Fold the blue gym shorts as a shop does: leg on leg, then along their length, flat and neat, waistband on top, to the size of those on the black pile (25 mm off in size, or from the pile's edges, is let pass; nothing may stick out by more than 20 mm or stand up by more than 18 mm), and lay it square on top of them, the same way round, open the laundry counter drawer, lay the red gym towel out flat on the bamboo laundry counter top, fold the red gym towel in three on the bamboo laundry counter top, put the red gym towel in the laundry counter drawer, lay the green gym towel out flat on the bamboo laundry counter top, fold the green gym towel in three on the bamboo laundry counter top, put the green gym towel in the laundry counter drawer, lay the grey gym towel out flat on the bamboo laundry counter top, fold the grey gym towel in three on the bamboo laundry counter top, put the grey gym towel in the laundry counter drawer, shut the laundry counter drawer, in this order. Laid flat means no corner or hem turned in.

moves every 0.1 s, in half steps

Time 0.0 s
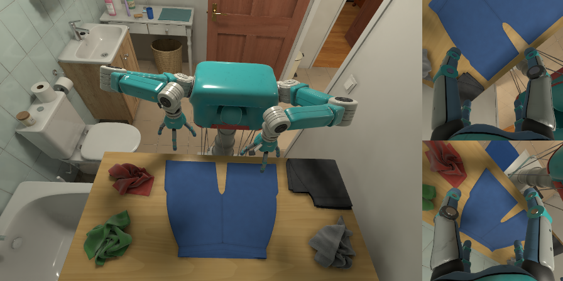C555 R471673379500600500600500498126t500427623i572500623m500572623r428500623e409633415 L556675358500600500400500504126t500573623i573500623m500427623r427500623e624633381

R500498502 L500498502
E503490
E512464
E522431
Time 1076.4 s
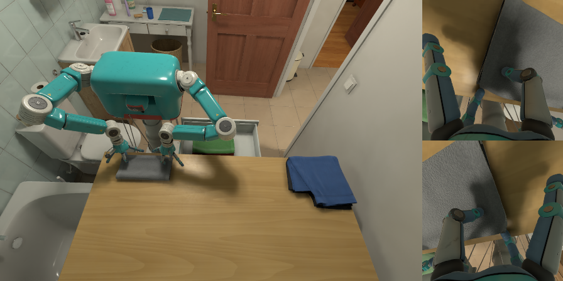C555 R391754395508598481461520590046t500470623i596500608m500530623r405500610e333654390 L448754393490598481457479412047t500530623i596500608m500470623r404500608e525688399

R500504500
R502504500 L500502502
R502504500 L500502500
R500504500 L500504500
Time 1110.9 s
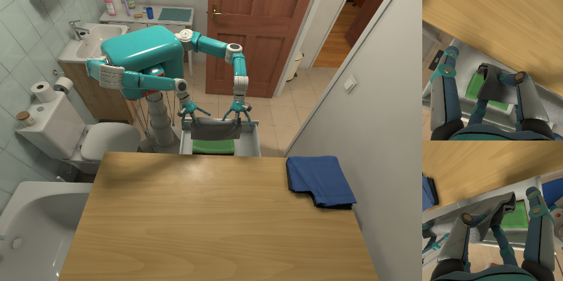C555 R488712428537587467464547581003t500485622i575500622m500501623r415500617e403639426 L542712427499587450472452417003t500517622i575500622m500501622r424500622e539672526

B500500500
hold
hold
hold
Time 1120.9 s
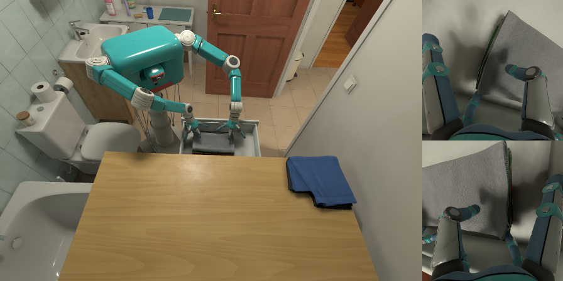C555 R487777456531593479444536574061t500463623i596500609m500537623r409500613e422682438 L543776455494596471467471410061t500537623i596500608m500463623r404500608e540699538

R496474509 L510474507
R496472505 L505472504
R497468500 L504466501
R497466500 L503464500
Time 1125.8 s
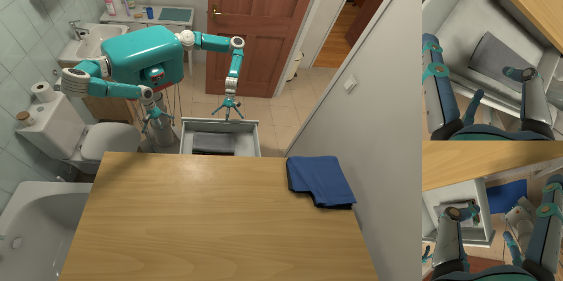C555 R436728433523595479449530580061t500463623i596500609m500537623r409500613e372637412 L534744467495585448480448417049t500530623i596500608m500469623r404500608e547683563

L473500545489496502500t500495500m500505500
L473498545489496502500t500495500m500505500
L470498545489496502500t500495500m500505500
L470500545489496502500t500495500m500505500
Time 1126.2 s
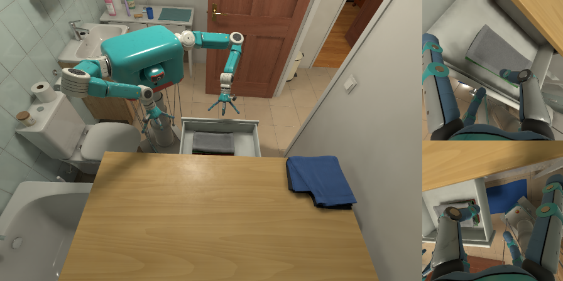C555 R436728433523595479449530580061t500463623i596500609m500537623r409500613e372637412 L528745476496580440484441421037t500524623i596500608m500474623r404500608e546682575

L470502545489496502500t500495500m500505500
L471502543488496503500t500495500m500505500
L470502542486496502500t500495500m500505500
L469502539486496502500t500495500m500505500
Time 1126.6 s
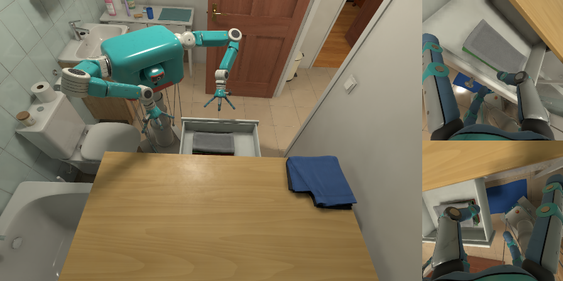C555 R436728433523595479449530580061t500463623i596500609m500537623r409500613e372637412 L522745485496574433487433427025t500518623i596500608m500479623r404500608e544681586

L469502537488496503500t500495500m500505500e487500538
L469502532486496502500t500495500m500505500
L471504531486496502500t500495500m500505500
L470504528486496502500t500495500m500505500e478534541
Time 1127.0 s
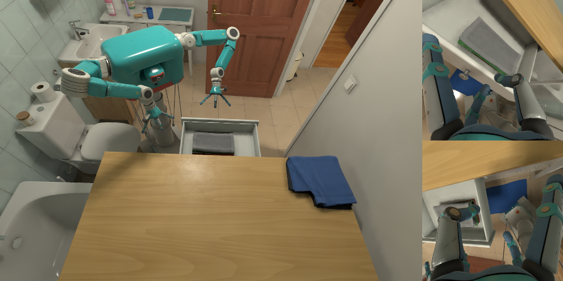C555 R436728433523595479449530580061t500463623i596500609m500537623r409500613e372637412 L515746492497566425491425434014t500512623i596500608m500485623r404500608e540683594

L469504522486496502500t500496500m500505500e474548543
L470508518488498503500t500497500m500505500e472552542
L471512516489498502500t500498499m500504498e466560540
L469522515489498502500t500494497i497500502m500509495r503500503e451580544
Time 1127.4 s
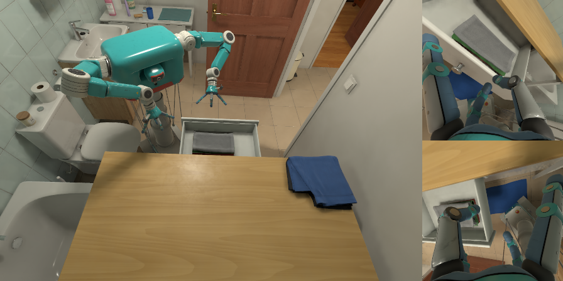C555 R436728433523595479449530580061t500463623i596500609m500537623r409500613e372637412 L509749496498559419494419441005t500509623i596500608m500490623r404500608e534694603

L468532514489498502500t500498499i499500500m500503498r500500501e434596546
L469542512489498502500t500495498i498500502m500507497r503500502e424598544
L472550512490498503500t500493496i497500503m500510494r504500503e419588537
L476552510490498503500t500492495i495500504m500512493r506500505e422574530
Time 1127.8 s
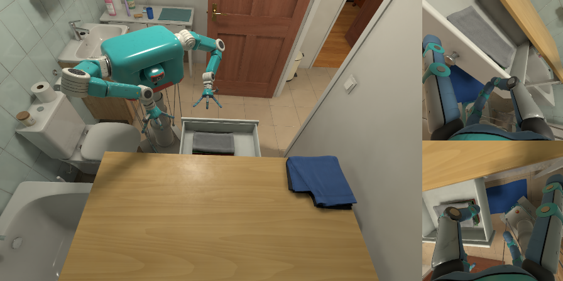C555 R436728433523595479449530580061t500463623i596500609m500537623r409500613e372637412 L503758498498553415497415447000t500505621i594500611m500495620r409500613e519714613

Re500494503 L480550508490498503500t500495497i495500504m500507496r506500505e430558521
L485546504490498503500t500501500i495500504m500499501e442544512
L492540501490500503500i494500504r501500500e455534504
L495536496t500501501i496500503m500499501r498500498e468530497
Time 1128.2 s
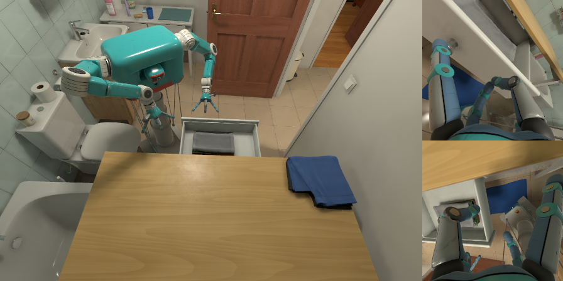C555 R436728433523595479449530580061t500463623i596500609m500537623r409500613e372637412 L500769498498546411499411454000t500506621i587500616m500494621r414500617e506725616

L498532489t500498499i499500500m500502499
L498528482t500494497i499500501m500509495r502500501
L499526477t500502501i509500493m500497502r491500493e482532477
L500522476t500503502i510500492e476534478
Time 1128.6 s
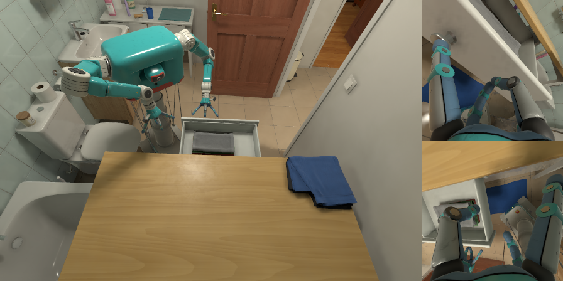C555 R436728433523595479449530580061t500463623i596500609m500537623r409500613e372637413 L500774495497546411499411454000t500506621i588500615m500495621r412500615e502731612

L499518477i508500494
L499510484i505500496
Lr499500499
hold
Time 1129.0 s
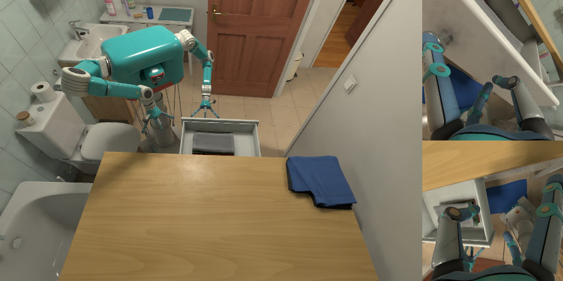C555 R436728433523595479449530580061t500463623i596500609m500537623r409500613e372637413 L500777491497546411499411454003t500508623i597500608m500492623r404500609e500735609

hold
L496498502
L492498501e479510502
L490498500e474514501
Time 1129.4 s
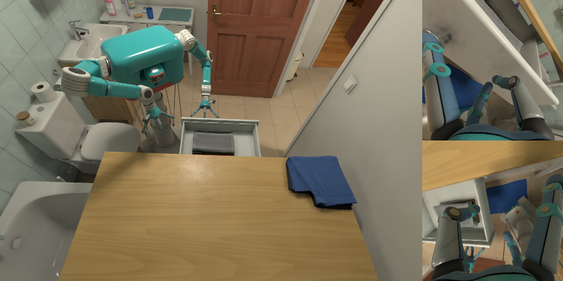C555 R436728433523595479449530580061t500463623i596500609m500537623r409500613e372637412 L499777491498546411499411454003t500508623i597500608m500491623r404500609e498735609

L490496497e478512499
L490496497e480510498
L491498496501498498500e480510498
L491498496e481512496
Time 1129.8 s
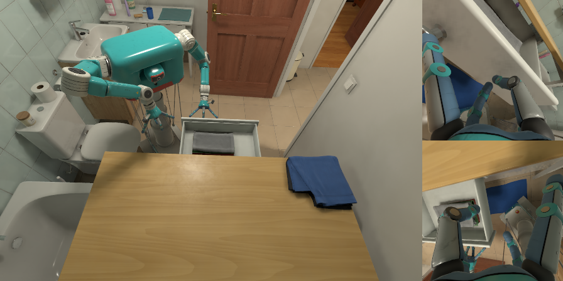C555 R436728433523595479449530580061t500463623i596500609m500537623r409500613e372637412 L497777491498547412499412453003t500508623i597500608m500491623r404500609e494738609

L490496493500500500500e482512494
L493498493e485512494
L493498493e485510494
L494498491e484510491
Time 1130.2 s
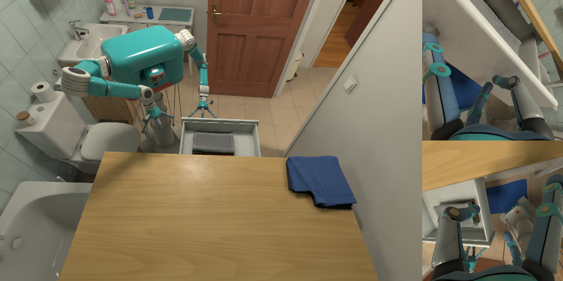C555 R436728433523595479449530580061t500463623i596500609m500537623r409500613e372637412 L495777489498547412499412453003t500508623i597500608m500491623r404500609e490740608

L494498491e484512491
L497498490e486512492
L499496492e487510491
hold
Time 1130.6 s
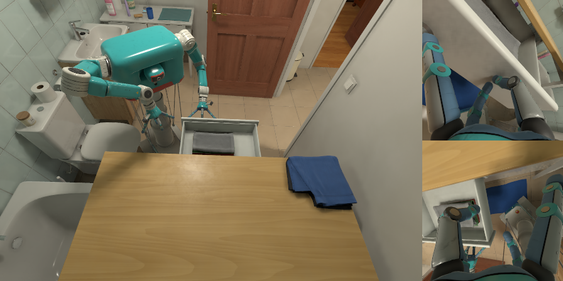C555 R436728433523595479449530580061t500463623i596500609m500537623r409500613e372637413 L495777487498547412499412453003t500508623i597500608m500491623r404500609e487743606

hold
hold
L497498493
L499498484
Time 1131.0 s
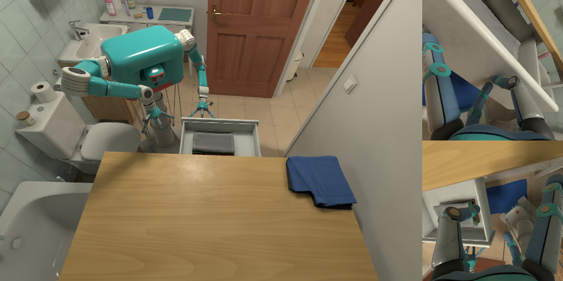C555 R436728433523595479449530580061t500463623i596500609m500537623r409500613e372637412 L494777486498547412499412453002t500506622i597500608m500491623r404500609e486743605

L498498482
L499500477t500504502
L499500474
L500498473t500506503
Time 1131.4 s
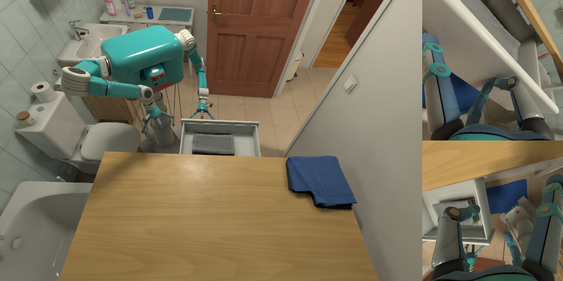C555 R436728433523595479449530580061t500463623i596500609m500537623r409500613e372637412 L494777482498547412499412453000t500505621i597500608m500491623r404500609e486745601

L500498473t500507503
L498498472
L499498470t500508504
L498498469t500509504
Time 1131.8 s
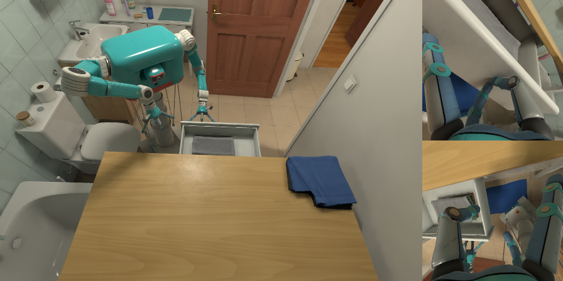C555 R436728433523595479449530580061t500463623i596500609m500537623r409500613e372637412 L494777476498547412499412453001t500506622i597500608m500491623r404500609e485748596

L499498467
L499496467t500509504
L497496466
L497496466t500509504
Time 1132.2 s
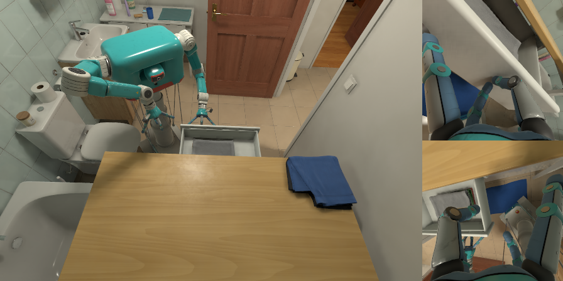C555 R436728433523595479449530580061t500463623i596500609m500537623r409500613e372637413 L494778471498547412499412453002t500507622i597500608m500491623r404500609e485750590

L499496464
L499494464t500509504
L497494463
L497494463t500509505
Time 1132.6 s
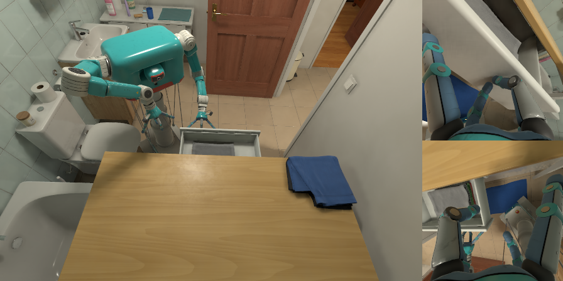C555 R436728433523595479449530580061t500463623i596500609m500537623r409500613e372637413 L494778463498547412499412453003t500508622i597500608m500491623r404500609e485752583

L497496463
L497494463t500509504
L498494462
L498494462
